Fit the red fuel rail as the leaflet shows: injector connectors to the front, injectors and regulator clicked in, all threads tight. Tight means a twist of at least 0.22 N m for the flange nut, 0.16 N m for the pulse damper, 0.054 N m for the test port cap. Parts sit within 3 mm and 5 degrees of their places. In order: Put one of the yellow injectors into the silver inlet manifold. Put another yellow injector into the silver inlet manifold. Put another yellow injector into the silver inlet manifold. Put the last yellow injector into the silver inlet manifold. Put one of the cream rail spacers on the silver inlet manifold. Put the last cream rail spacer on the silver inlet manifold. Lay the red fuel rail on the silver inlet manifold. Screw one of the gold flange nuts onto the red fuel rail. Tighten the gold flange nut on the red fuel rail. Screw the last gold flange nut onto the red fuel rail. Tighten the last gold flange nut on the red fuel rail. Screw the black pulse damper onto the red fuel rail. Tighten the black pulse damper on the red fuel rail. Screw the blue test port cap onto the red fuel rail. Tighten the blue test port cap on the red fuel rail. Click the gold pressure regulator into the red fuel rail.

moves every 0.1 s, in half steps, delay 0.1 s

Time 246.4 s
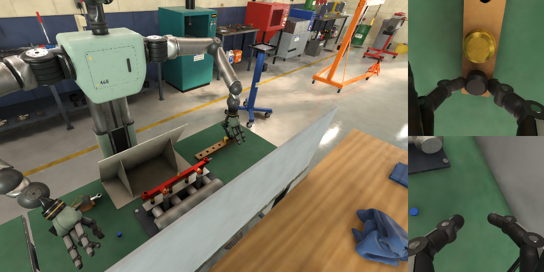C538 R422675327572566477521448417030t500475644i523602629m500523646r477601631e307586361 L551701503507599491434511575026t500523645i523412641m500480646r477416642e515583559

L489422485r500505502
L479414468
L471416450503498500500
L466426434
L459436422502498501500
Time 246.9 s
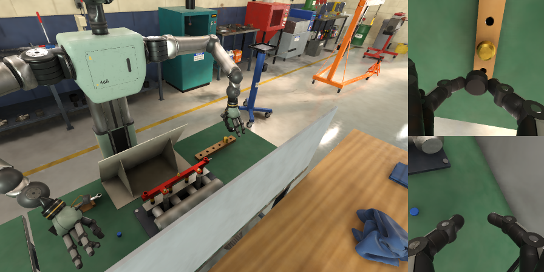C538 R422675327572566477521448417030t500475644i523602629m500523646r477601631e307586361 L548681496508599491434512574026t500523645i523416643m500480646r477423645e512581563

L454448416502496501500
L452460415
L449468413500498500500
L447474409500498500500
L450480408502498501500e536478401
